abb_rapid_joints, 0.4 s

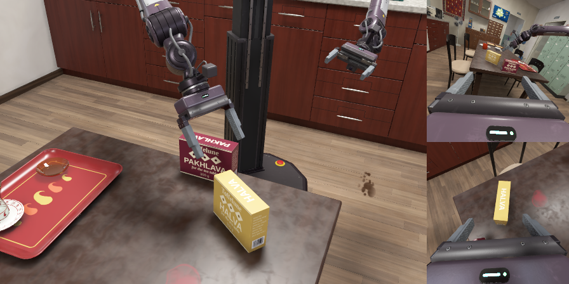R joints 44 62 -53 71 -42 -1 -116, 640 -419 927, 60 23 -77, 35 -94 0, 110. L joints -17 60 -38 113 4 28 -137, 378 97 944, 54 -84 -7, -81 -54 21, 110. Torso joints 807. Camera 1347 -697 1401, -80 30 -53, 34 94 1
T_ROB_R: MoveAbsJ [44.5,61.7,-52.7,70.5,-41.9,-0.6,-116.4], vmax, fine, tool0;
T_ROB_R: g_MoveTo 109.9;
T_ROB_L: MoveAbsJ [-17.2,60.3,-37.8,113.0,4.2,27.8,-137.0], vmax, fine, tool0;
T_ROB_L: g_MoveTo 110.0;
Set_torso [807.3];

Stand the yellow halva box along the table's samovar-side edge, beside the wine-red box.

T_ROB_R: MoveAbsJ [47.8,50.5,-53.8,58.6,-36.1,-7.9,-114.4], vmax, fine, tool0;
T_ROB_L: MoveAbsJ [-17.3,60.4,-37.8,113.1,4.3,27.8,-137.1], vmax, fine, tool0;
